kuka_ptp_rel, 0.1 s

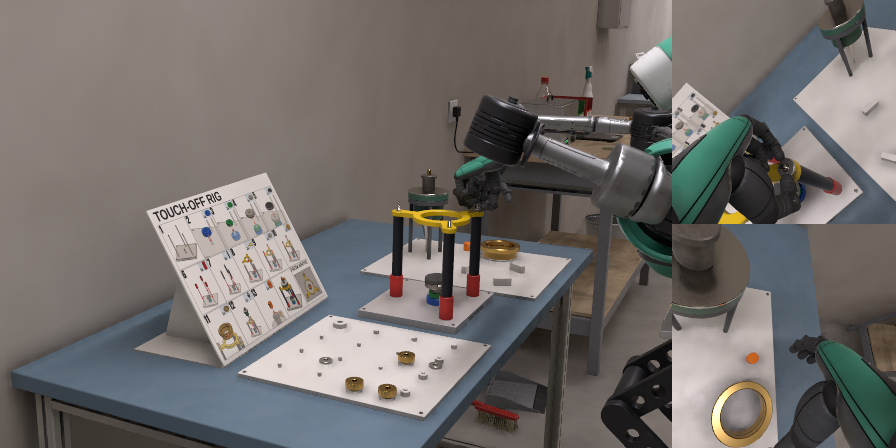R joints 111 66 -102 77 -98 78 -134, 561 -453 123, -27 18 -95, 78 -53 -33, 96, tips 15 -25 116, 21 119 116, 4 120 117, -12 120 114, -28 115 94. L joints 120 17 -98 105 72 -77 82, 476 -75 192, 0 0 -100, -99 17 0, 10, tips 18 -29 107, 18 -63 108, 6 -45 63, -10 -43 56, -22 -42 51. Torso joints 225. Base. Camera -87 1592 587, 46 -86 -24, -88 -47 1

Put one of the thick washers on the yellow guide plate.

L: PTP_REL {A1 0.03, A2 0.00, A3 0.04, A4 -0.01, A5 0.05, A6 -0.03, A7 -0.02}
L: GRIP(11.1)
L: SET_thumb({thumb_x 0.0, thumb_y 1.5, thumb_z 0.0})
L: SET_index({index_x -0.2, index_y -1.6, index_z 0.0})
